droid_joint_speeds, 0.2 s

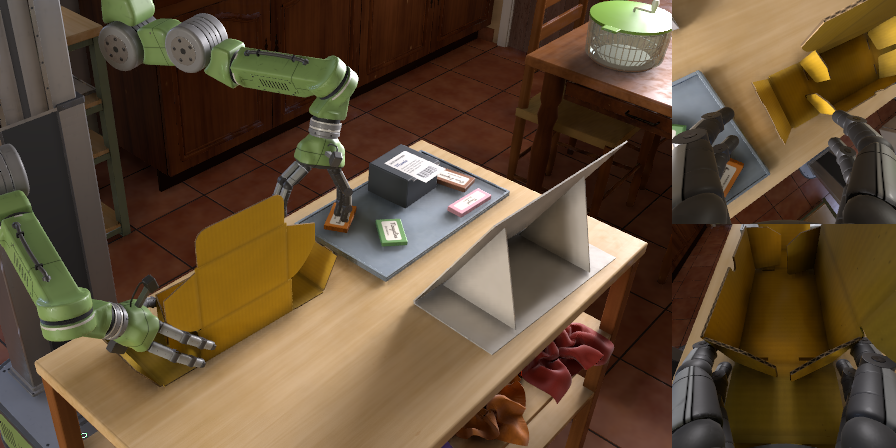R joints 11 8 50 22 84 -110 22, 559 -97 32, 2 76 -65, 100 -3 0, 126, tips 19 -76 145, 18 75 146, -18 72 147, -18 -74 147. L joints 15 -4 94 6 59 -114 85, 561 234 136, 13 -34 -93, -50 -83 24, 110, tips 18 62 147, 18 -64 147, -18 -63 147, -18 64 147. Torso joints 745. Base. Camera 1498 -717 1068, -55 60 -59, 73 69 3

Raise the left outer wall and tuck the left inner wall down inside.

[0.00, 0.00, 0.00, 0.00, 0.00, 0.00, 0.00, 0.04, 0.000, 0.000, 0.000, 0.000, 0.000, 0.000, 0.000, 0.000, 0.000, 0.000, 0.000, 0.000, 0.02, 0.02, -0.04, -0.02, -0.02, 0.06, 0.09, 0.23, 0.000, -0.027, -0.004, 0.000, 0.037, -0.004, 0.000, 0.040, -0.004, 0.000, -0.039, -0.004, 0.000, 0.000, 0.000, 0.00]
